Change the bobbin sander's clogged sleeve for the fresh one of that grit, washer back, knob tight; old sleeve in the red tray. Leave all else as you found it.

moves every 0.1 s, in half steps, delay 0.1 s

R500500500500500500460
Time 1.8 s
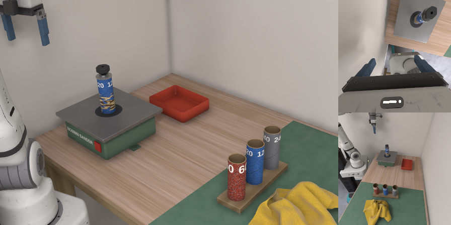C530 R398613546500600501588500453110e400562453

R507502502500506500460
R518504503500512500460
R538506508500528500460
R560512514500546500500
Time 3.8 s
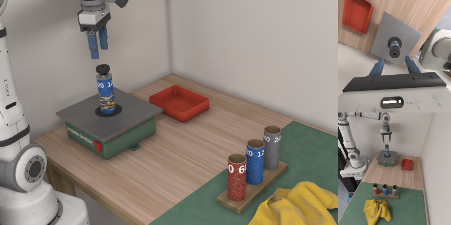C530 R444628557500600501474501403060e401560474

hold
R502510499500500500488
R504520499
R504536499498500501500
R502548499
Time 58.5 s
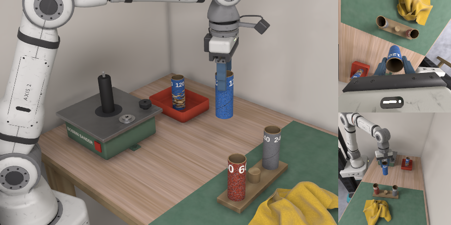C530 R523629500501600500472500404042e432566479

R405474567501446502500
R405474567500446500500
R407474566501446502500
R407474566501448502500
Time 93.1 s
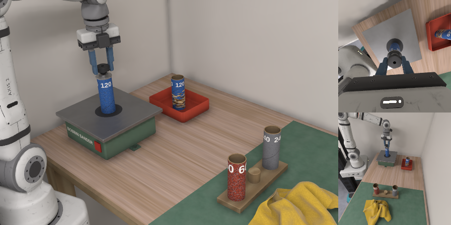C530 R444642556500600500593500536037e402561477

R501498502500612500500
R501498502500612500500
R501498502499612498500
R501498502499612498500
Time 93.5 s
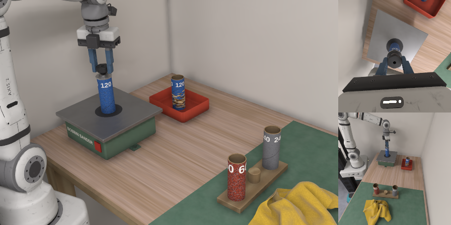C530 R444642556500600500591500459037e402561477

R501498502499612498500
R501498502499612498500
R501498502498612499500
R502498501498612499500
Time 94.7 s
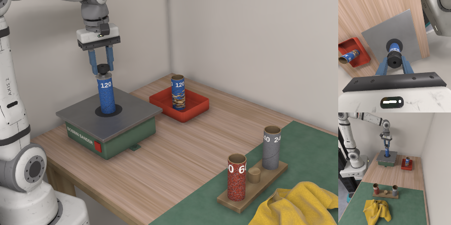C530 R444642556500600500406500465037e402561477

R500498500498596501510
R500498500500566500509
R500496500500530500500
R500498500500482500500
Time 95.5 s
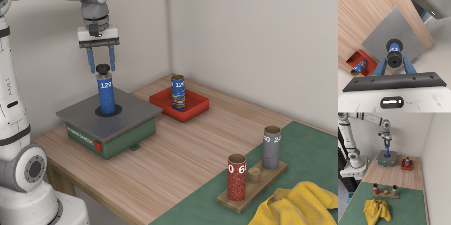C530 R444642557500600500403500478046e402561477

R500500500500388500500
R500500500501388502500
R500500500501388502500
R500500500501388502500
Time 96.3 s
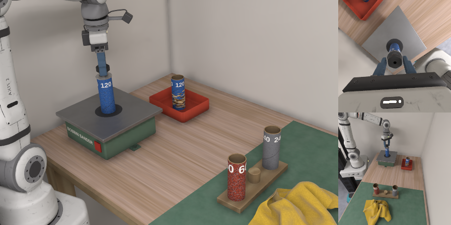C530 R444642557500600500523500403046e402561477

R500500500501388502500
R500498500500388500500
R500500500500388500500
R500500500500388500500
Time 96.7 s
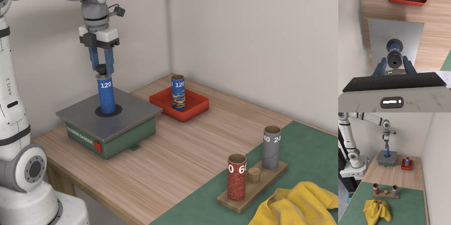C530 R444642557500600500590500456046e402561477

R500500500500390500500
R500498500500390500500
R499500498501388502500
R500500500501388502500
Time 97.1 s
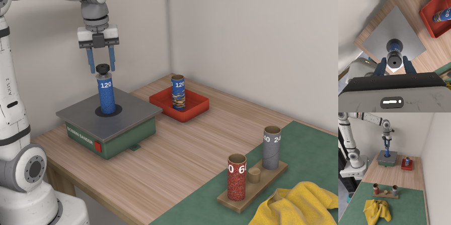C530 R444642557500600500597500523046e402561477

R500500500500388500500
R500500500500388500500
R500500500500388500500
R500500500501388502500
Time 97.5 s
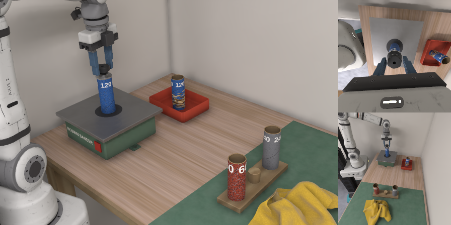C530 R444642557500600500552500585046e402561477

R500498500501388502500
R500500500501388502500
R500500500502390499500
R500500500502394499500
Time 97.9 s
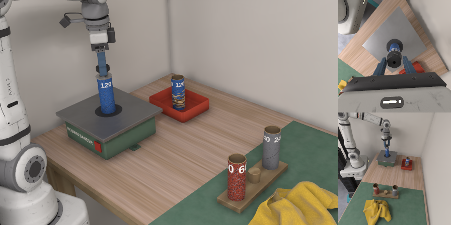C530 R444642557500600500467500594046e402561477

R499498498500404500481
R500500500500434500500
R500500500500466500500
R500500500500488500500
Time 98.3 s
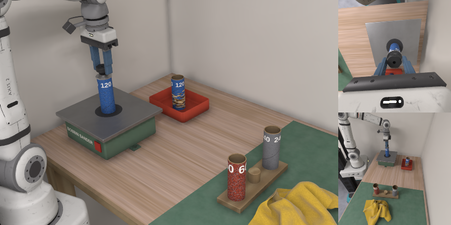C530 R444642556501600500428501569039e402561477

hold
hold
R500500500501500502500
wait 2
R500500500500532500500
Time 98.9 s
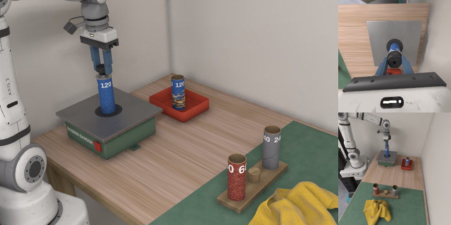C530 R444642556500600500425500567037e402561477

R500500500500564500500
R500500500500592500500
R500500500500604500500
R500500500500610500500
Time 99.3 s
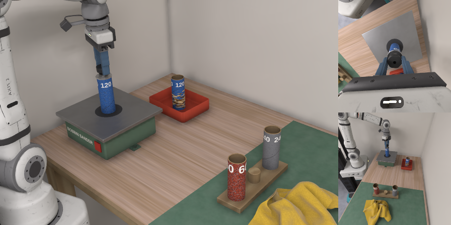C530 R444642556500600500464500593037e402561477

R500500500499612498500
R499500502499612498500
R499500502499612498500
R499500502500612500500
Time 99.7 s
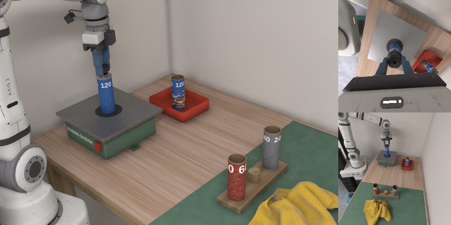C530 R444642556500600500540500591037e402561477

R499500502500612500500
R499500502500612500500
R501500502500612500500
R501500502499612498500
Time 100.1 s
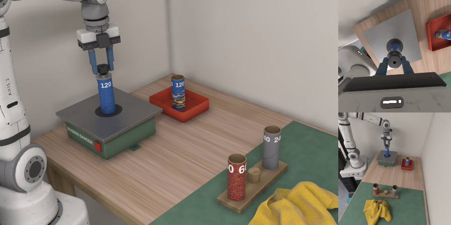C530 R444642556500600500596500526037e402561477

R501500502498612499500
R501500502498612499500
R501500502499612498500
R501500502499612498500
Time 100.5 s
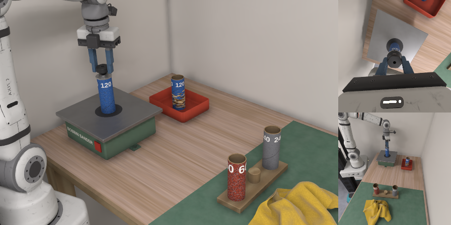C530 R444642556499600500587500450037e402561477

R501500502499612498500
R501500502499612498500
R501500502499612498500
R501500502498612499500
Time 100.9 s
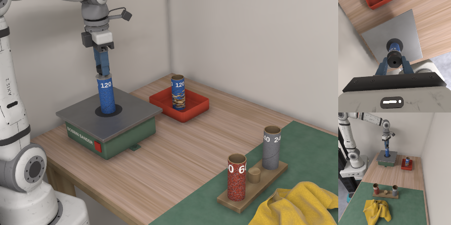C530 R444642556499600501535501406037e402561477

R501500502498612499500
R502500501498612499500
R502500501498610499500
R502500501498610499500
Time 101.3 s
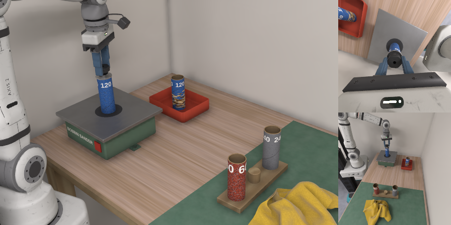C530 R444642556500600501459501409037e402561476

R501500502498612499500
R500500500498612501500
R500500500498612501500
R500500500500606500500
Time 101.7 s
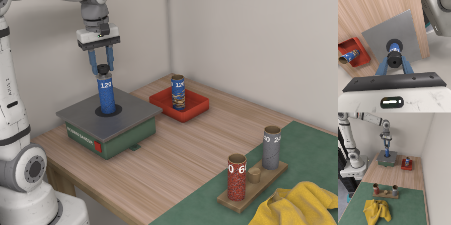C530 R444642556500600500407500464037e402561477

R500500500500596500510
R500500500500566500509
R500500500500530500500
R500500500500482500500
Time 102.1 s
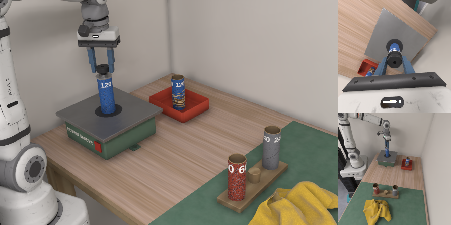C530 R444643556500600500402500521047e402561477

R500500500500442500500
R500500500500412500500
R500500500500396500500
R500498500501390502500
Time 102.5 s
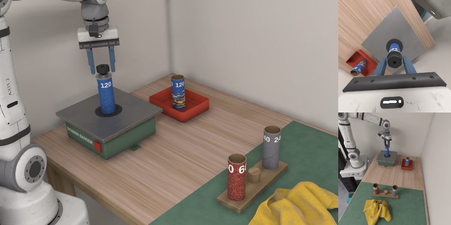C530 R444643556500600500403500478046e402561477

R500498500501388502500
R500500500500388500500
R500500500500388500500
R500500500500388500500
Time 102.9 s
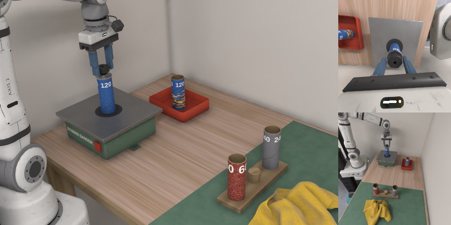C530 R444643557500600500447500415046e402561477

R500500500501388502500
R500500500501388502500
R500500500500388500500
R500500500500388500500
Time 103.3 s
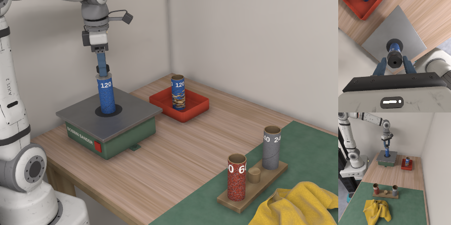C530 R444643557500600500523500403046e402561477

R500500500500388500500
R500498500501388502500
R500500500500388500500
R500500500500388500500
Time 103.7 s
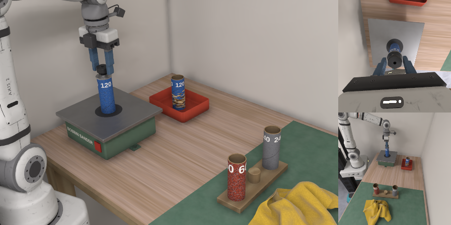C530 R444642557500600500585500448046e402561477

R500500500500388500500
R500498500501390502500
R500500500501390502500
R500500500500388500500
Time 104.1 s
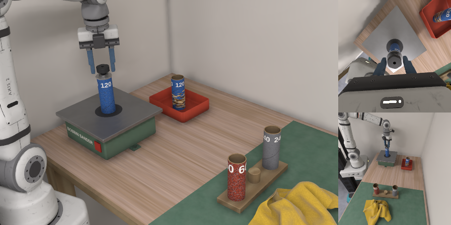C530 R444642557500600500595500532046e402561477

R500500500500388500500
R499500498500388500500
R499500498500388500500
R500500500500388500500
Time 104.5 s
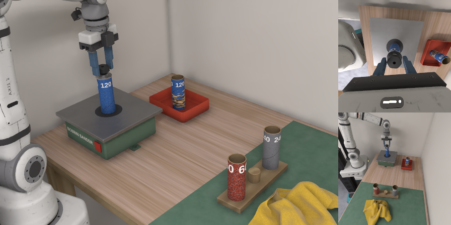C530 R444643556500600500552500585046e402561477

R500498500501388502500
R500500500501388502500
R500500500501390502500
R500500500502394499500
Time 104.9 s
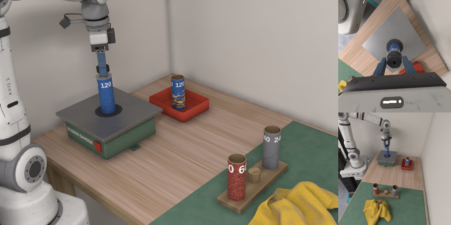C530 R444643556500600500476500597046e402561477

R500500500502404499480
R500500500500434500500
R500498500500466500500
R501498502500488500500
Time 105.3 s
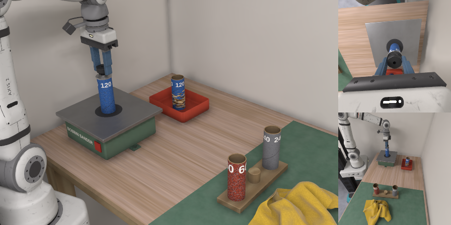C530 R444643556500600500427500568038e402561477

R501498502500496500500
hold
hold
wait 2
R501498502500534500500
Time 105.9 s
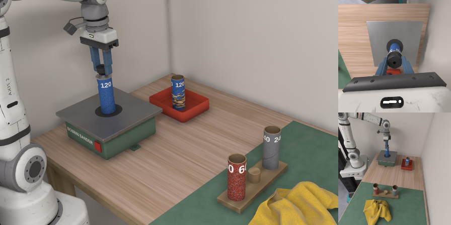C530 R444643556500600500425500566038e402561477

R501498502500568500500
R501498502500596500500
R501500502500610500500
R501500502500618500500
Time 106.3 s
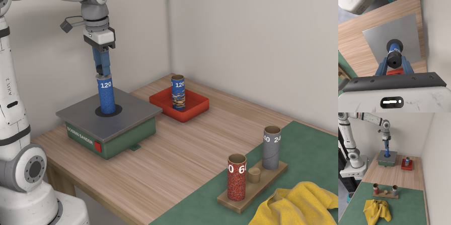C530 R444643556500600500456500590038e402561477

R501500502499618498500
R501500502499618498500
R501500502499618498500
R501500502499620498500
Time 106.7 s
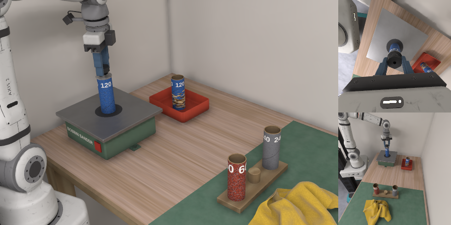C530 R444643556500600500534500594038e402561477

R501500502499620498500
R501500502500618500500
R501500502500618500500
R501500502499618498500
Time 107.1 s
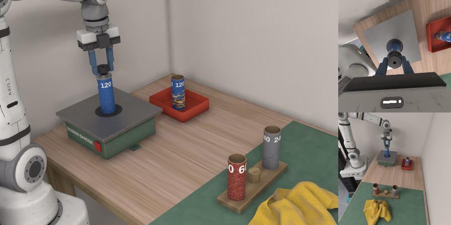C530 R444643556500600500592500539038e402561477

R501500502499618498500
R501500502499618498500
R501500502499616498500
R501500502499598498500
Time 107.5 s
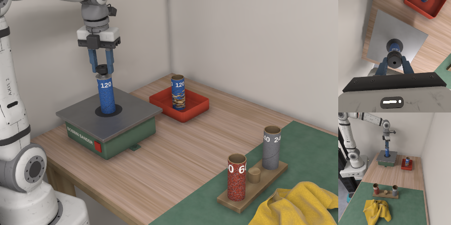C530 R444643556500600500592500460038e402561477

R501500502499580498500
R501500502499568498500
R501498502498564499500
R501498502498550499500
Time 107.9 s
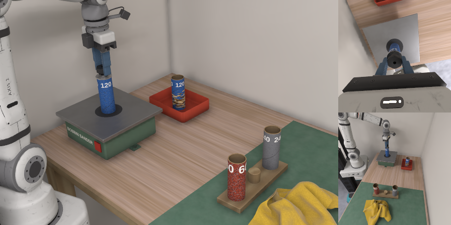C530 R444643556500600500554500416038e402561477

R501498502500536500500
R500498500500526500500
R498498501500526500500
R498498501500524500500
